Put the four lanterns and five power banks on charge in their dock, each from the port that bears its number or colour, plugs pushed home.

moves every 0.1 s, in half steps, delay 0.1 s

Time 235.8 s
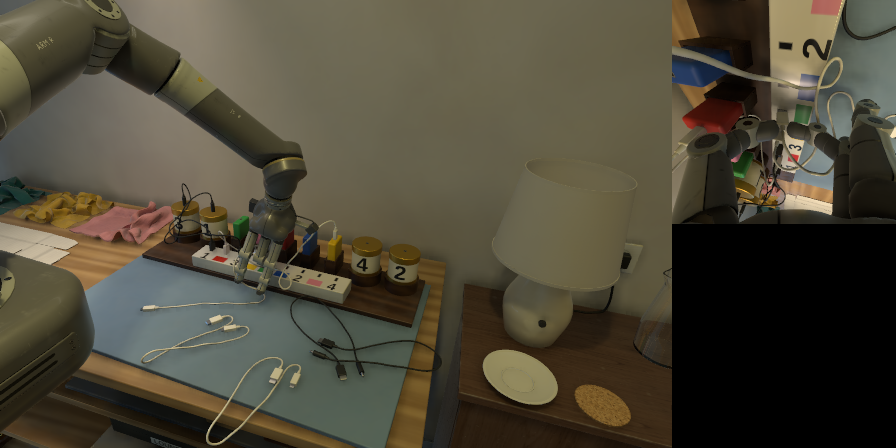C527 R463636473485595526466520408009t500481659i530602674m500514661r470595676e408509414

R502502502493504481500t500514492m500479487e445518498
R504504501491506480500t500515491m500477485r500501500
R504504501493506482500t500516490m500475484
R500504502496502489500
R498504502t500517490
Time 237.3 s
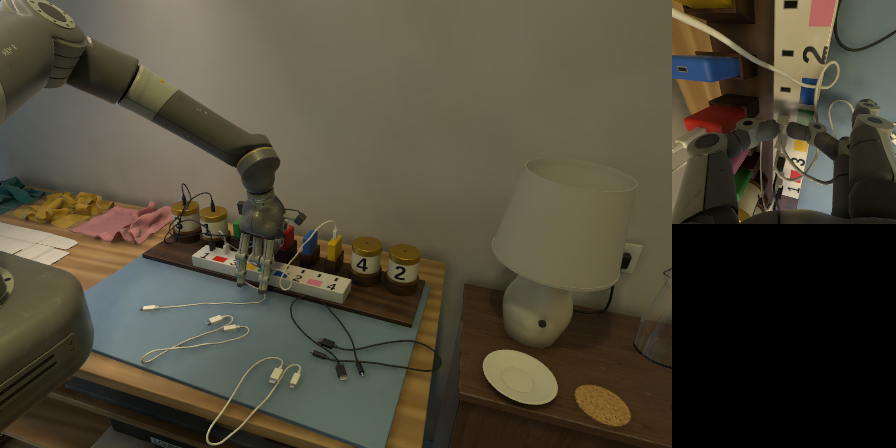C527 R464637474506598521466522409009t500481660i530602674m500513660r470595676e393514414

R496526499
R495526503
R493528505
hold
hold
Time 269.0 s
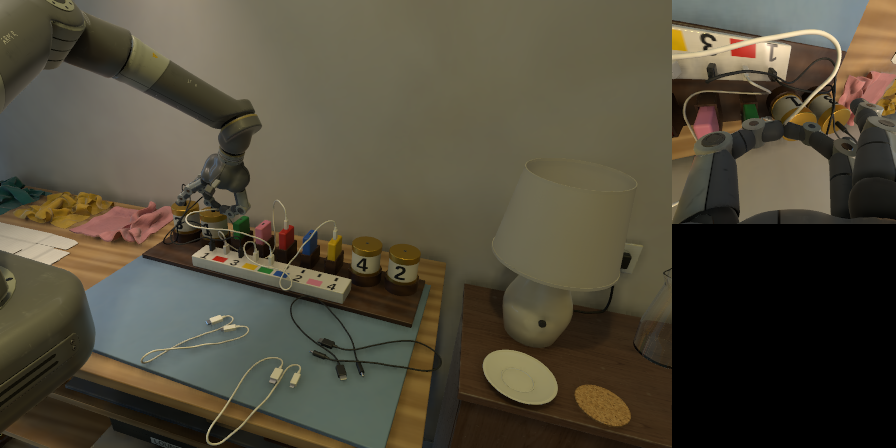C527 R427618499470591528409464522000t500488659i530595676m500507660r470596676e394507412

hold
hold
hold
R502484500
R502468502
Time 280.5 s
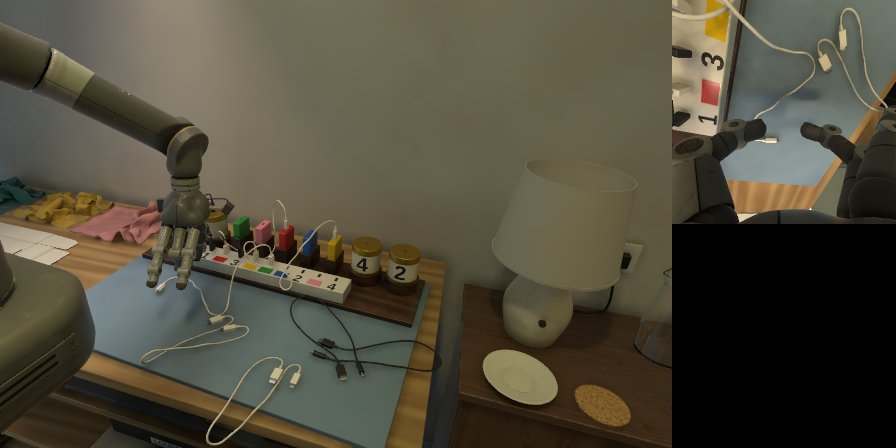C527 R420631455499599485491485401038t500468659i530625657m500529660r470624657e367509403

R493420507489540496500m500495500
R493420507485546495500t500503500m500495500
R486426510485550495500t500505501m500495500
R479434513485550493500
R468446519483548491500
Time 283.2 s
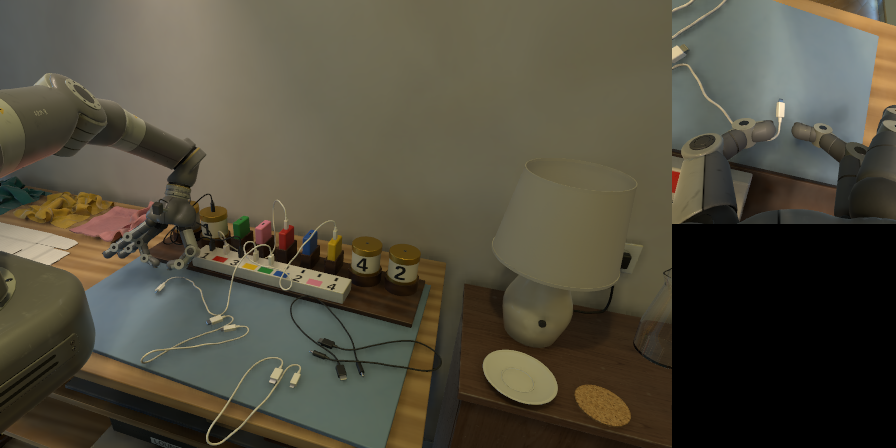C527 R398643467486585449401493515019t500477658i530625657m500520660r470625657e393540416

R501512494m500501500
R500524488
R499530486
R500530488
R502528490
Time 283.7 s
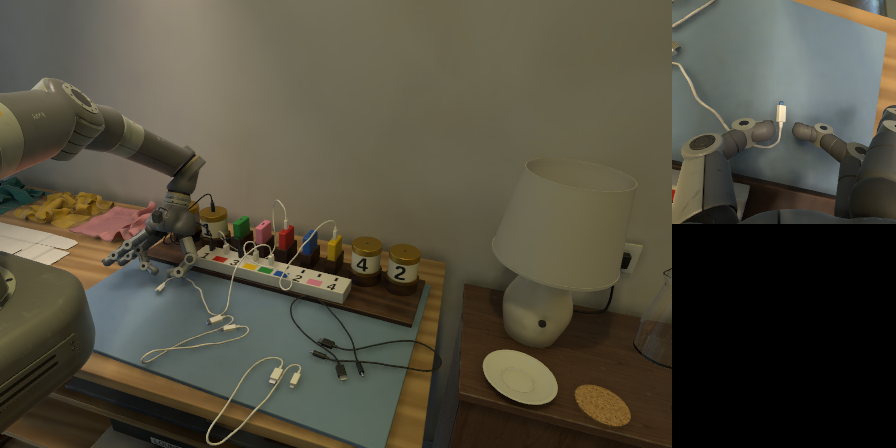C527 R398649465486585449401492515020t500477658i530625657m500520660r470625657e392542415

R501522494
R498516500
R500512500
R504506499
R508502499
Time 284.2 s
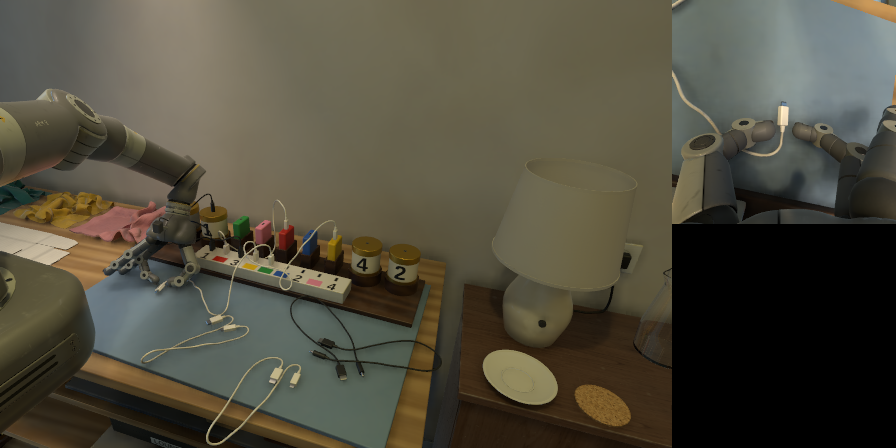C527 R398654464486584448401493515020t500477658i530625657m500521660r470625657e392546415

R510500500
R509500497
hold
R502500498
hold
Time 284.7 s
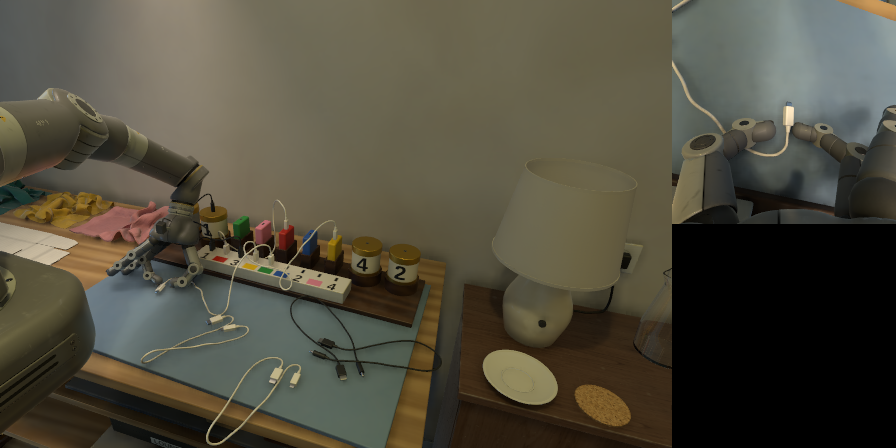C527 R400654463486585449401492515019t500478658i530625657m500521660r470625657e393546415

hold
Rt500499501
hold
hold
hold
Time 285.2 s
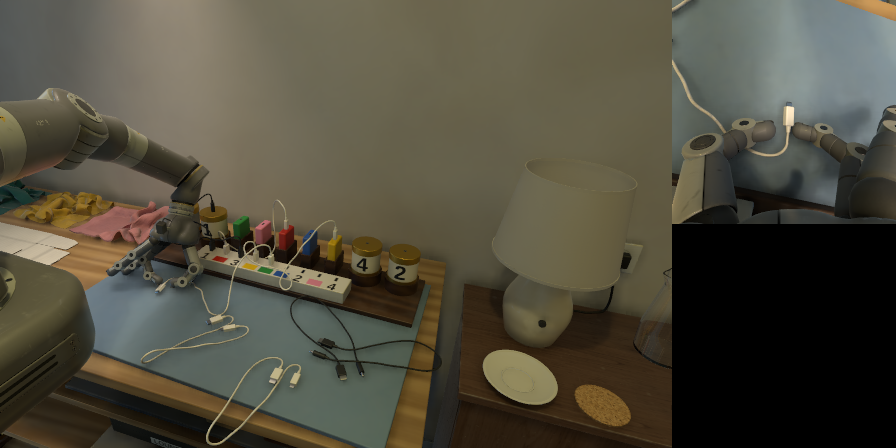C527 R400654463486585449401493515020t500478658i530625657m500521660r470625657e393546415

R500502500
R502502500
R504502499
R506502499
R508500499t500498501r500499501
Rr500499500
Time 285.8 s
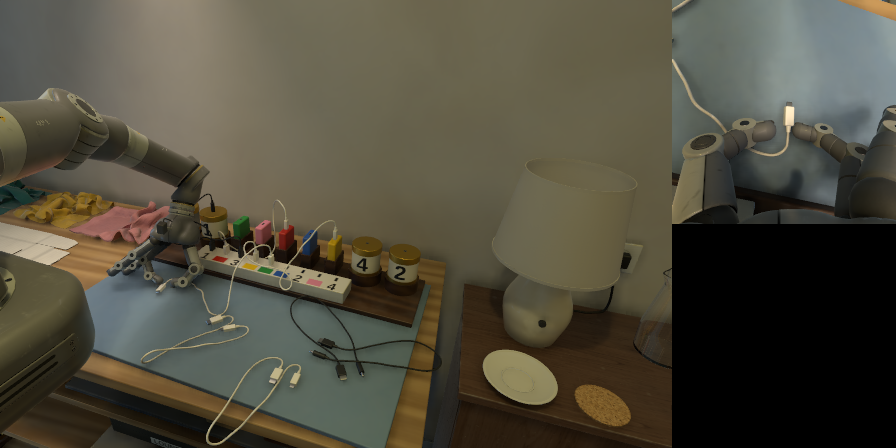C527 R400654463486585449401493515019t500478658i530625657m500521660r470625657e393546415

R504500499
Rr500498502
Rr500497503
R500502498
Rr500499500
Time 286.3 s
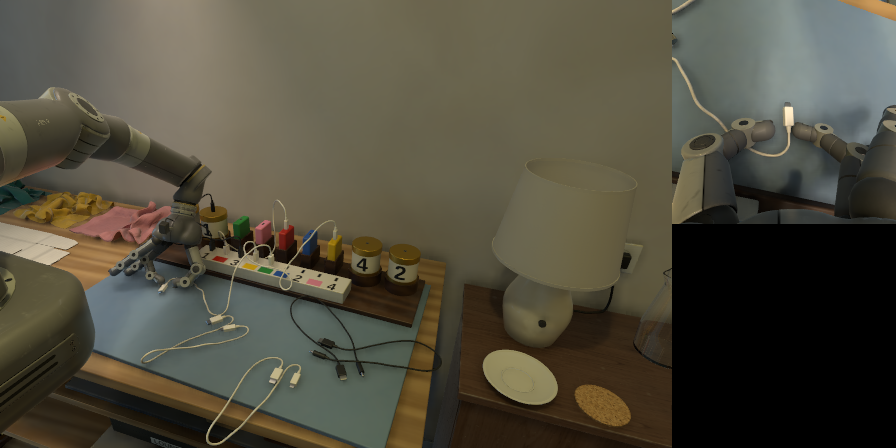C527 R401654463485585449401492515020t500477658i530625657m500521660r470623659e393546415

hold
Rr500502498
Rr500503496
Rr500502497
Rr500502499
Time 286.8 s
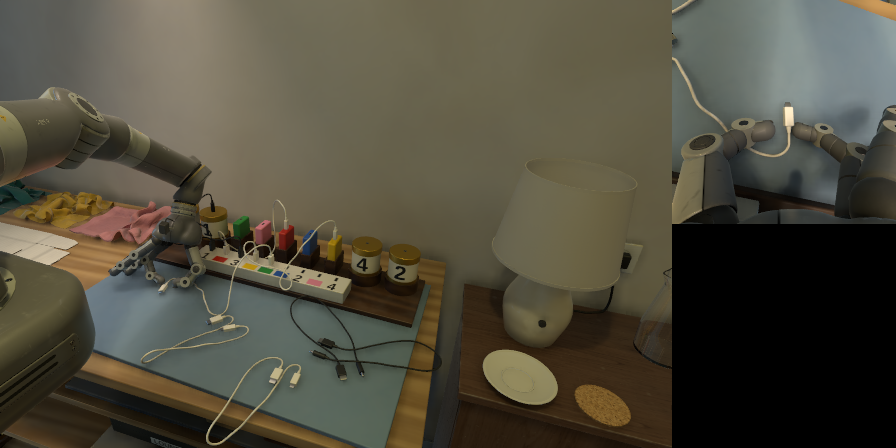C527 R401654463485585449401492515020t500477658i530625657m500521660r470624657e393546415

Rt500505500m500495500r500501500
hold
Rm500499500
Rt500504500m500502500
Rt500503500r500501499
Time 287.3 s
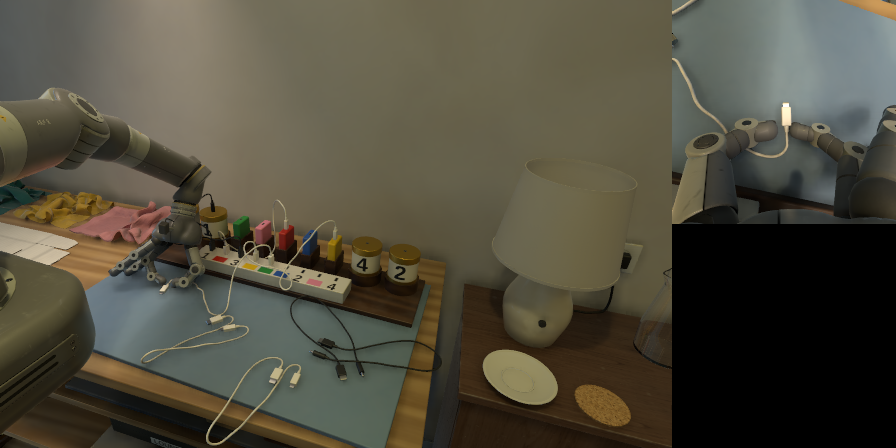C527 R401654463486585449401492515013t500481658i530625657m500517660r470624658e393546415

Rt500503500
Rt500504500
Rt500504500
Rt500504500
Rt500504500
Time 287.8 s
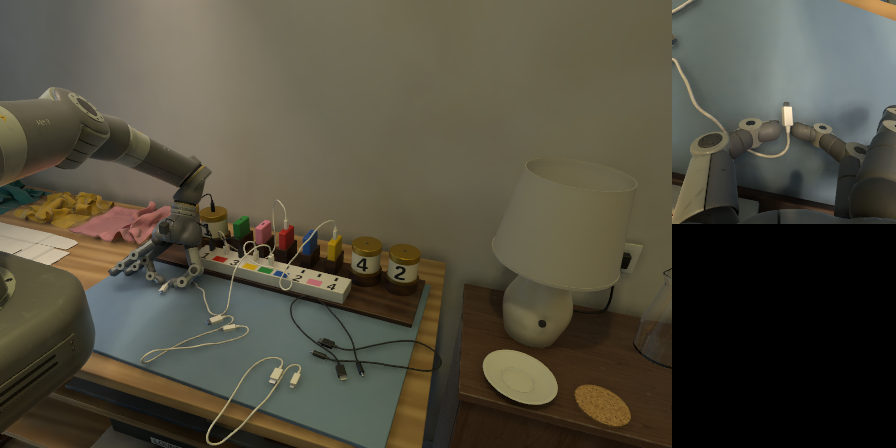C527 R401654463485585449401492515011t500485658i530625657m500520660r470623658e393546415

hold
Rt500503500
Rt500500499m500497499r500501499
Rt500503497i500497503m500491496r500498502
Rt500506495i500493506m500486493r500494505
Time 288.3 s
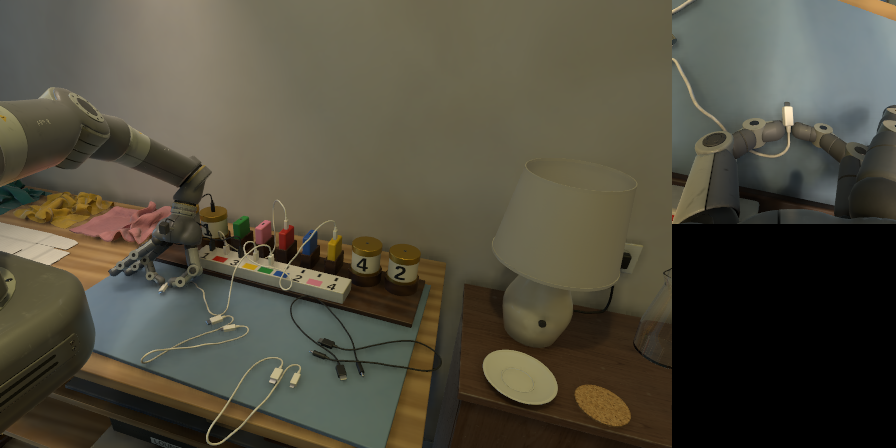C527 R401654463485585449401492515008t500489658i530625657m500520660r470623658e393546415

Ri500492506m500486493r500491508
Rt500508494i500492506m500486493
Ri500492506r500491507
Rt500509494i500492505r500489509
Ri500492505r500489508
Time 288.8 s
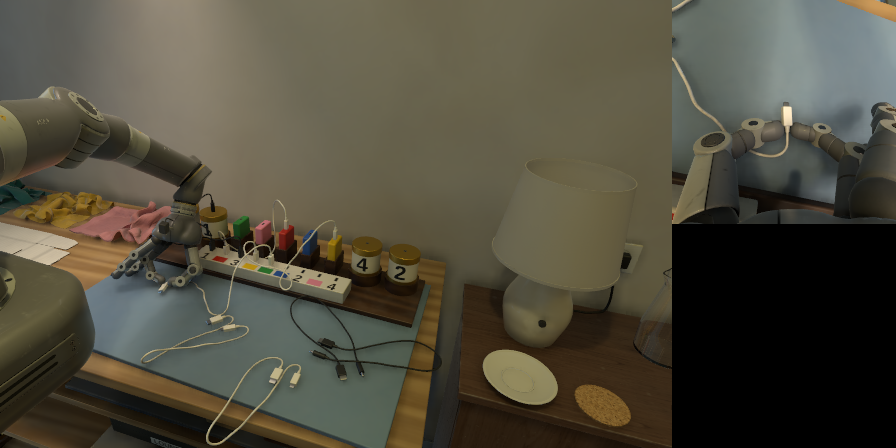C527 R401653463484585449402491515008t500488658i530614665m500519660r470619662e393545415

Ri500492505
R503498496i500492505
R503488496i500492505r500492506
R502474498i500493504r500492506
R502464500r500492505
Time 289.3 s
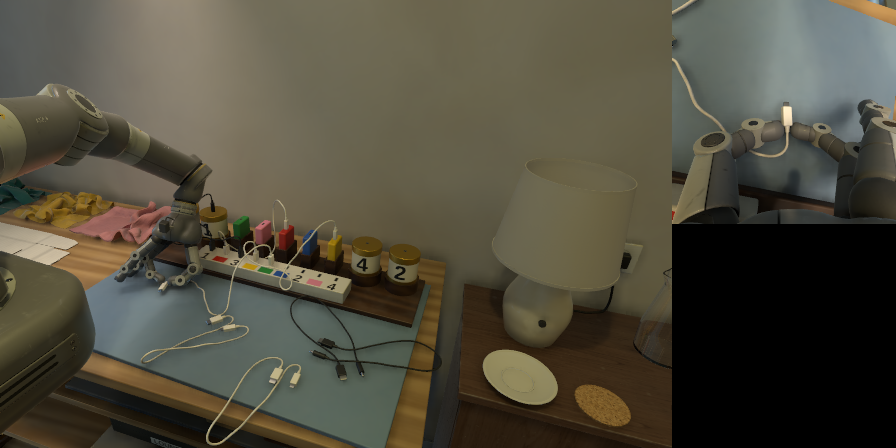C527 R401652463484585449402491515008t500488658i530602673m500519660r470614666e393544415

R500460500t500506496i500497501m500490496r500495503
R500464500t500504497m500494498
R500472500i500498501r500496502
R500480500i500497501r500495502
R500488498i500498501r500495502
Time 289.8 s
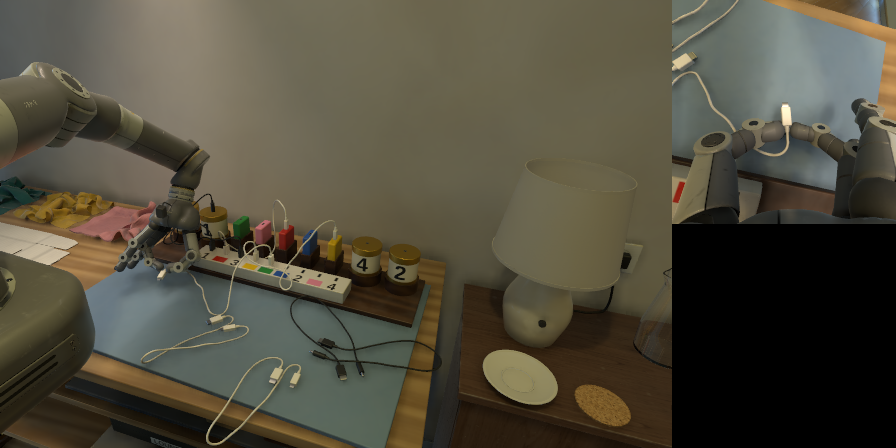C527 R401643463486585449401492515006t500488658i530597676m500518660r470605672e390536415

Rr500495502
Rm500494497r500494503
hold
hold
R502480502504496503500
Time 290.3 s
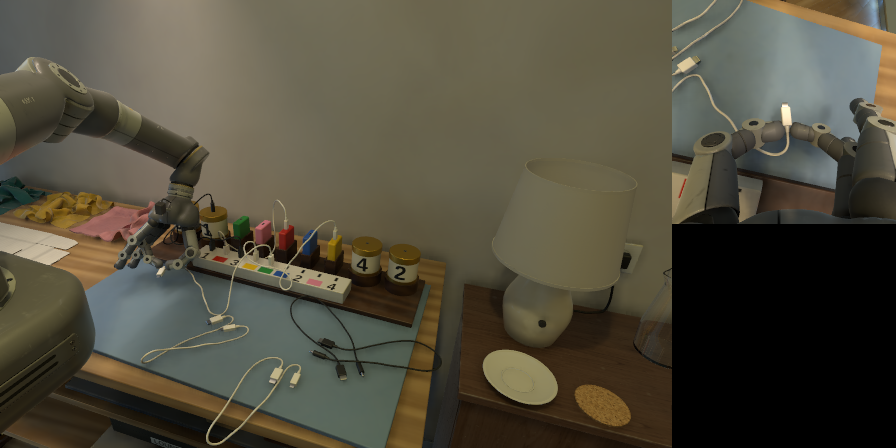C527 R401641463486585449401493515006t500488658i530595677m500518660r470596676e389535415

R503458505507492507500
R505438507512486510500t500504498r500499500e473442489
R507428507518480513500e466432486
R506426509520476516500
R507430507520476516500t500505497m500492496
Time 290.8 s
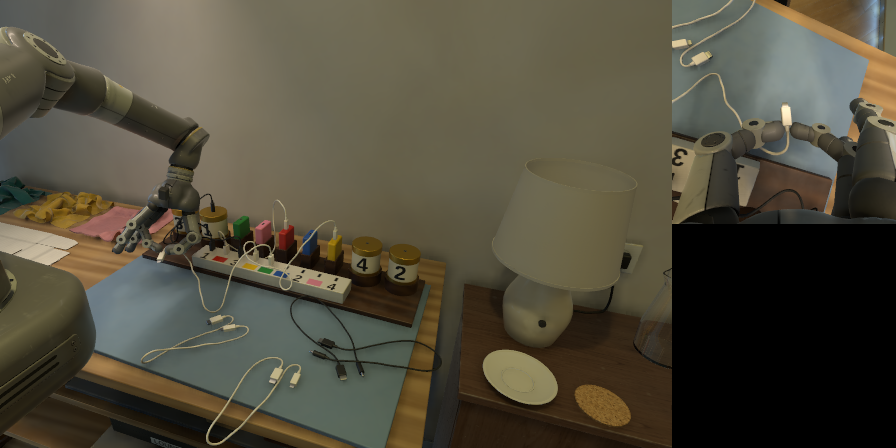C527 R402629465484588455401484504006t500488658i530595677m500518660r470594676e384523413

R509436508522476514500t500506496m500490495
R508440510522474512500m500489494
R510444514520474512500t500507495m500488493
R515450521520474512500t500508495m500486493
R519458528523474510500
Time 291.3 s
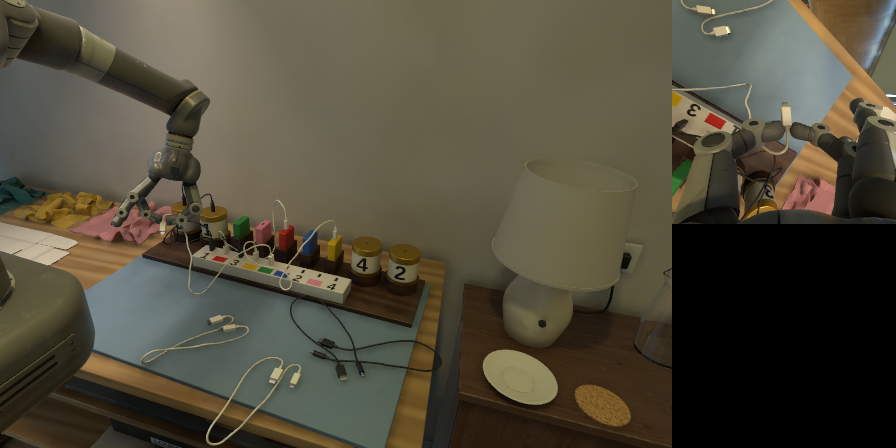C527 R404611468480593470407473475006t500488658i530595677m500518660r470594676e380506408

R521464532523474510500
R524472535523474508500
R527480539523474508500
R527486541523474506500
R529492544523474506500
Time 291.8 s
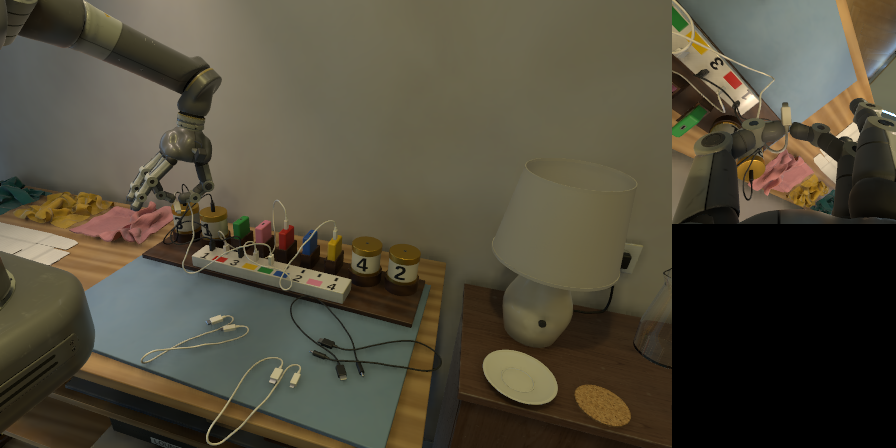C527 R411602478477596485420473447006t500488658i530595677m500517660r470594676e383499407

R528496546523474506500
R528500546524474504500e519512509
R532500548526474503500e520514512
R532500548526474503500e527512511
R534502551526474503500e530516512
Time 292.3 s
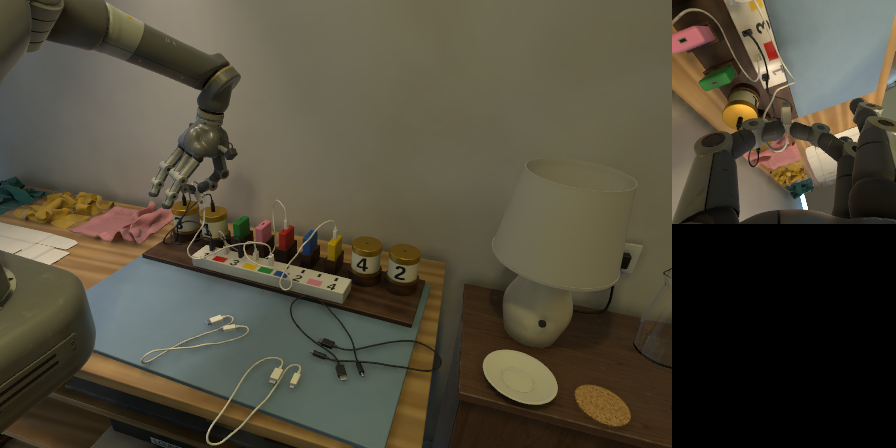C527 R419601491474597500438484423006t500488658i530595677m500517660r470594676e390502410

R535510553524474500500
R536524557525474498500
R536542557525476498500
R530566548520482500500
R521584532512490500500
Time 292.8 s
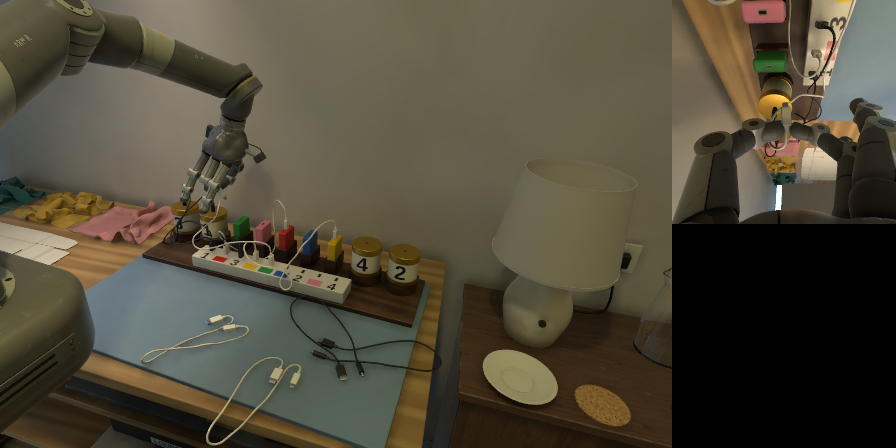C527 R428607507472595515461503408006t500488658i530595677m500517660r470594676e401511414

R509572516506496499500
R503548505504500501500
R500526498
R505518497m500487493
R509514496t500509494m500486492
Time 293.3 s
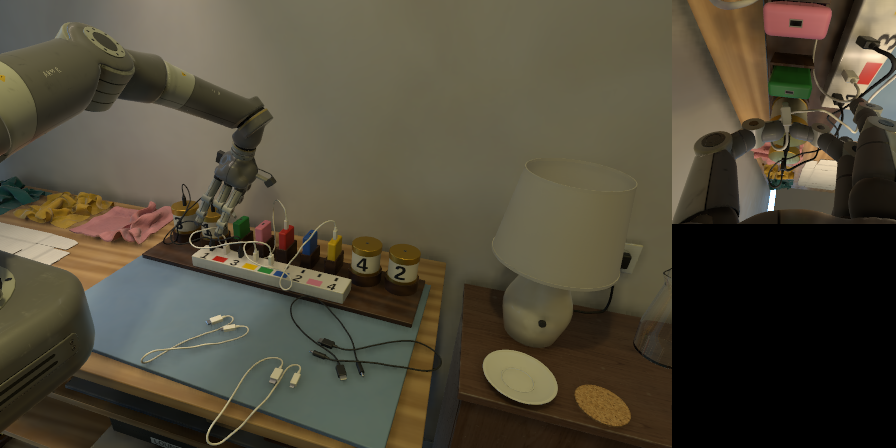C527 R431622511470594519465508407006t500488658i530595677m500517660r470594676e407523417

R513510494
R515504495
R518500493
R517500495
R513500496
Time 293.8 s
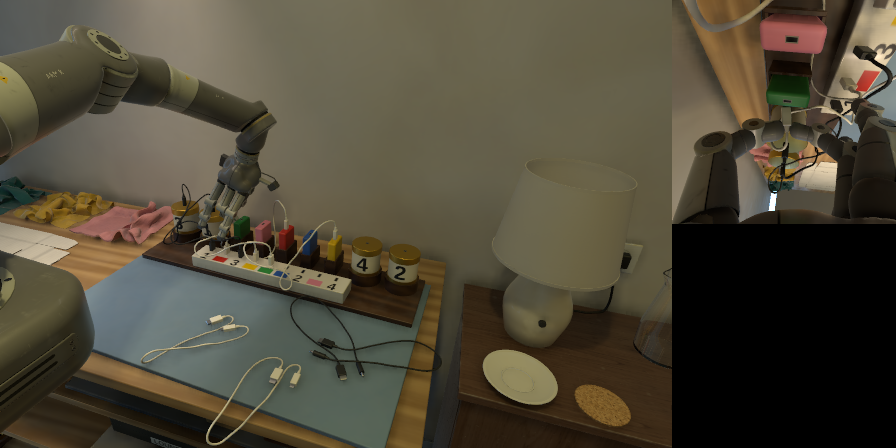C527 R434624510470594519464508407005t500488658i530596676m500517660r470594676e408523417

hold
R504500499
R502492500
R500482500
R500476500
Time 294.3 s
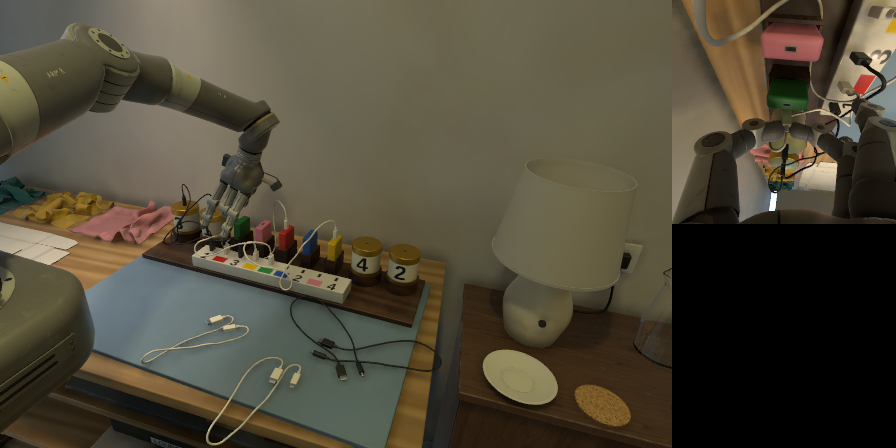C527 R435623510470594519464508407005t500488658i530597676m500517660r470594676e409523417

R502476498
R502486500t500508495i500499500m500488494
R500496500t500505497i500498500m500492496r500499500
Rt500504497i500499500m500494497
hold
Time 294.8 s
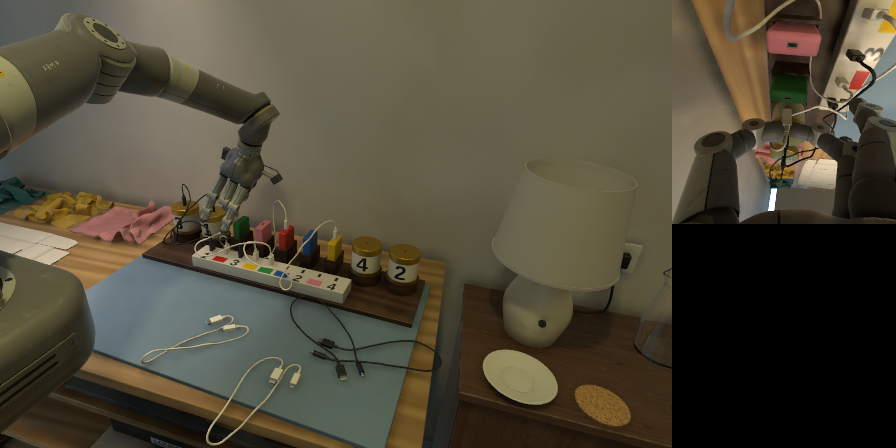C527 R435619509471594519465508407005t500488658i530593677m500517660r470593676e408520417

Rt500505497i500502499m500492496r500502500
Rt500506496m500490495
hold
Rt500507496m500489495
Rr500499500
Ri500499501
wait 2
R509500496507498507500
R520500491514498513500
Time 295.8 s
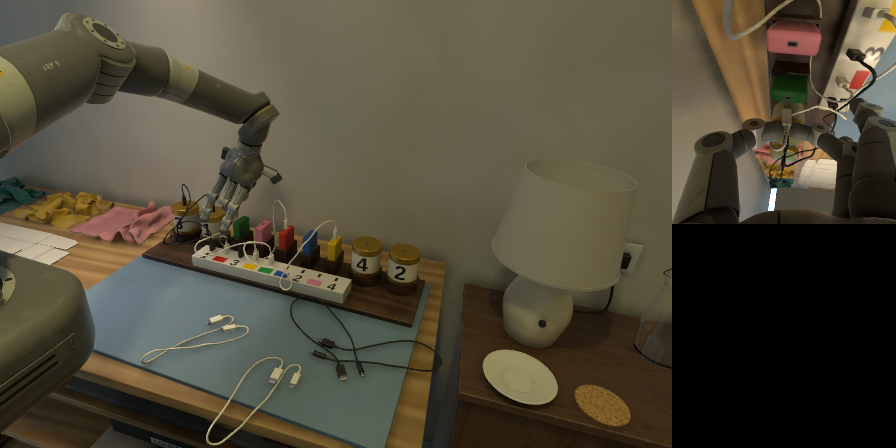C527 R435619510470593520465509407005t500488658i530594677m500517660r470594676e408520417

R526500488516498515500m500488494
R520500489516498515500m500489495
R509504494508498510500
R498504500
hold
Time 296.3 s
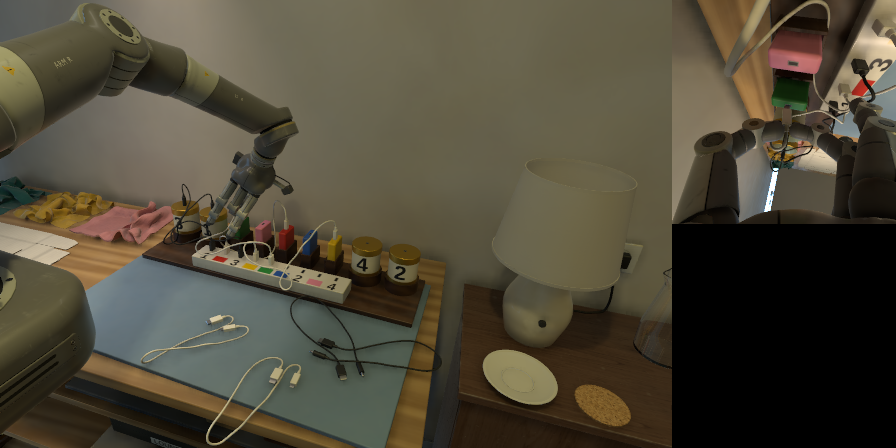C527 R440619508459586530466516407005t500488658i530594677m500517660r470594676e414516416

hold
hold
hold
hold
R500502500
R500502498
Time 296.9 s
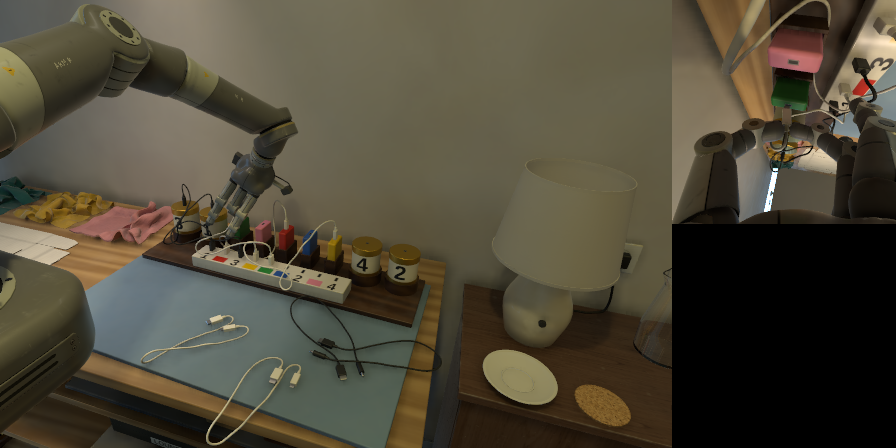C527 R439620508459587529466515407005t500488658i530594677m500517660r470594676e414517416

hold
hold
R498502500
R496504501
R496504501
hold
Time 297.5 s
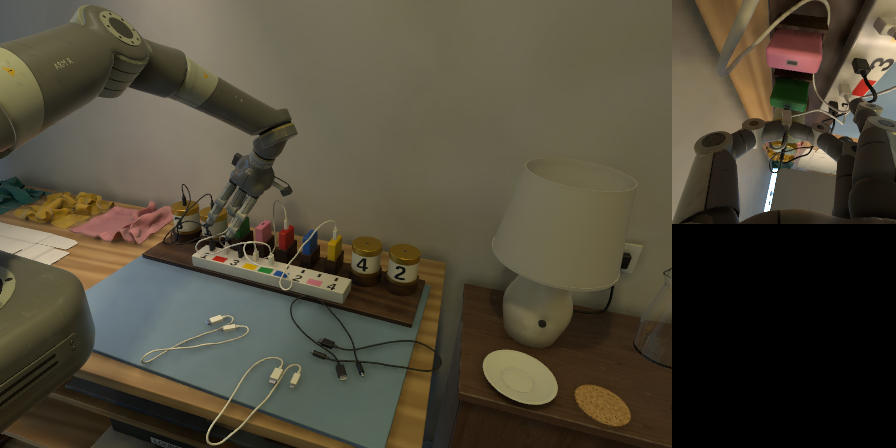C527 R439620508459587529466515407005t500488658i530594677m500517660r470594676e414517416

R498504498
hold
Rt500509495m500487493
Rt500510494m500484491
Rt500511493m500482490
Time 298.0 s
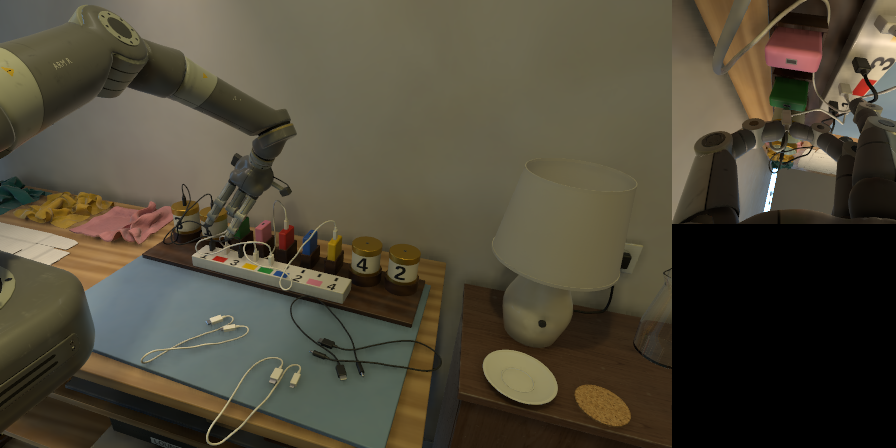C527 R439621507459587530466516407005t500488658i530594677m500517660r470594676e413517416

Rt500513492m500480488
Rt500515490m500477485
R500498498
R500492498
R498492500496502489500t500513491m500479487
R498494502492504478500t500510493i500498501m500484491r500498501
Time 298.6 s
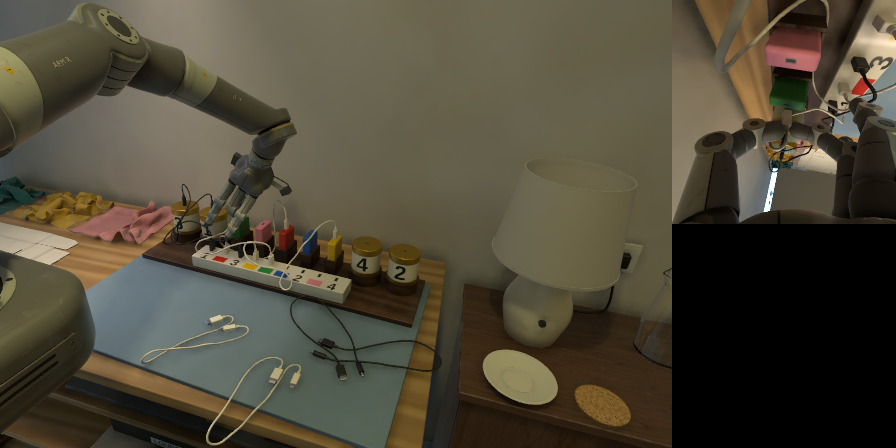C527 R439620507461587529466515407005t500489658i530594677m500517660r470594676e413516416

R495496503492504476500t500508495m500487493r500497501
R498498502492504476500t500509494i500499500m500485492r500499501
R500502500495504485500m500486493
R498504502t500507495m500488494
Ri500501499
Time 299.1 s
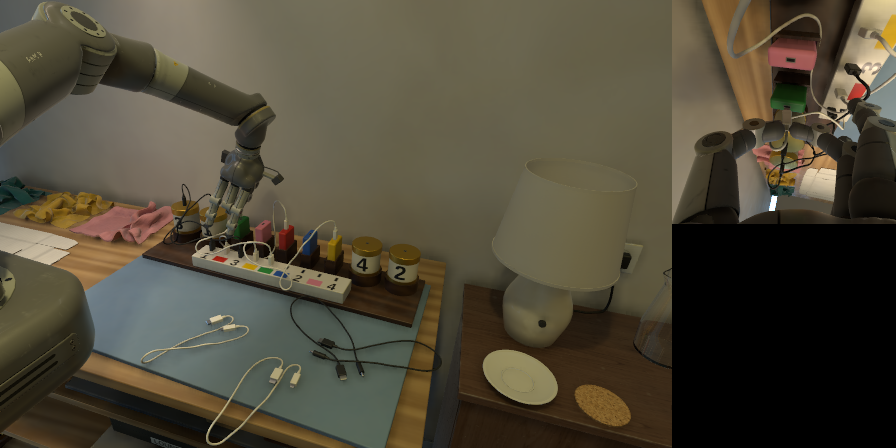C527 R438620507478594524465516408005t500489658i530592677m500517660r470593677e402516416

R500502500i500502499r500501499
hold
hold
hold
R500500500
R498502502498500498500
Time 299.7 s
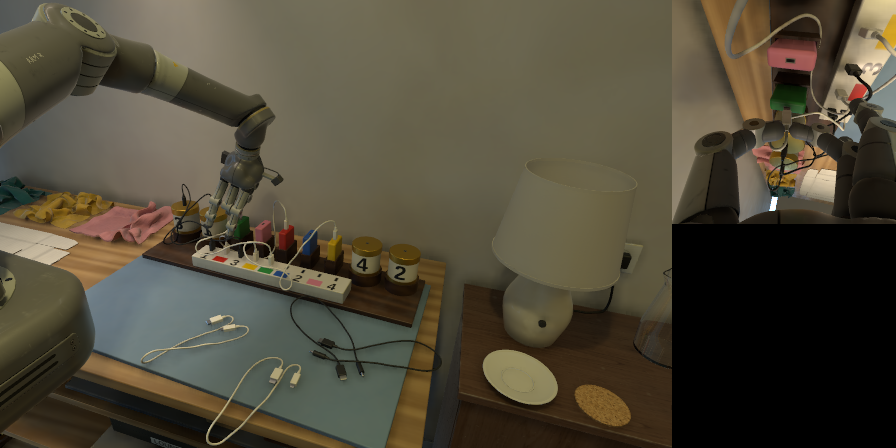C527 R438620508478594524465516408005t500489658i530594676m500517660r470594676e402517416

hold
R498502500
R498504500
R498504498
Rt500508495m500487493
